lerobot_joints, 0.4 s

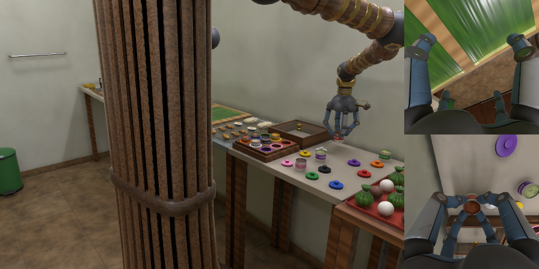R joints 36 74 -111 75 78 -66 -80, 752 -224 89, 1 0 -100, -57 82 0, 37, tips 0 -29 179, 31 0 179, 0 27 179, -26 -1 178. L joints 9 67 87 67 -67 -84 13, 616 736 164, 0 0 -100, 0 -100 0, 195, tips 0 110 179, 110 0 179, 0 -110 179, -110 0 179. Torso joints 527. Base. Camera -667 -751 581, 67 67 -34, 70 -71 -2
{"right_j1.pos": 35.8, "right_j2.pos": 74.1, "right_j3.pos": -110.8, "right_j4.pos": 75.1, "right_j5.pos": 78.4, "right_j6.pos": -66.0, "right_j7.pos": -80.3, "right_grip.pos": 19, "right_thumb_x.pos": 0.0, "right_thumb_y.pos": -29.0, "right_thumb_z.pos": 178.8, "right_index_x.pos": 30.6, "right_index_y.pos": 0.4, "right_index_z.pos": 178.7, "right_middle_x.pos": -0.4, "right_middle_y.pos": 27.3, "right_middle_z.pos": 179.1, "right_ring_x.pos": -26.1, "right_ring_y.pos": -0.5, "right_ring_z.pos": 178.4, "left_j1.pos": 9.0, "left_j2.pos": 66.5, "left_j3.pos": 86.6, "left_j4.pos": 67.3, "left_j5.pos": -66.8, "left_j6.pos": -84.0, "left_j7.pos": 13.1, "left_grip.pos": 100, "left_thumb_x.pos": 0.0, "left_thumb_y.pos": 109.8, "left_thumb_z.pos": 178.8, "left_index_x.pos": 109.9, "left_index_y.pos": 0.0, "left_index_z.pos": 178.8, "left_middle_x.pos": 0.0, "left_middle_y.pos": -109.8, "left_middle_z.pos": 178.8, "left_ring_x.pos": -109.8, "left_ring_y.pos": 0.0, "left_ring_z.pos": 178.8, "t1.pos": 527.4, "forward.pos": 0.0, "left.pos": 0.0, "turn_left.pos": 0.0}

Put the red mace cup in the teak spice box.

{"right_j1.pos": 35.8, "right_j2.pos": 76.1, "right_j3.pos": -111.8, "right_j4.pos": 89.8, "right_j5.pos": 75.0, "right_j6.pos": -68.6, "right_j7.pos": -65.6, "right_grip.pos": 11, "right_thumb_x.pos": 0.0, "right_thumb_y.pos": -14.0, "right_thumb_z.pos": 171.8, "right_index_x.pos": 10.1, "right_index_y.pos": -0.6, "right_index_z.pos": 168.7, "right_middle_x.pos": 0.7, "right_middle_y.pos": 4.2, "right_middle_z.pos": 167.0, "right_ring_x.pos": -7.2, "right_ring_y.pos": 0.5, "right_ring_z.pos": 168.4, "left_j1.pos": 8.9, "left_j2.pos": 66.6, "left_j3.pos": 86.6, "left_j4.pos": 67.5, "left_j5.pos": -66.9, "left_j6.pos": -84.1, "left_j7.pos": 13.1, "left_grip.pos": 100, "left_thumb_x.pos": 0.0, "left_thumb_y.pos": 109.8, "left_thumb_z.pos": 178.8, "left_index_x.pos": 109.9, "left_index_y.pos": 0.0, "left_index_z.pos": 178.8, "left_middle_x.pos": 0.0, "left_middle_y.pos": -109.9, "left_middle_z.pos": 178.8, "left_ring_x.pos": -109.9, "left_ring_y.pos": 0.0, "left_ring_z.pos": 178.8, "t1.pos": 525.8, "forward.pos": -0.1, "left.pos": 0.0, "turn_left.pos": 0.0}
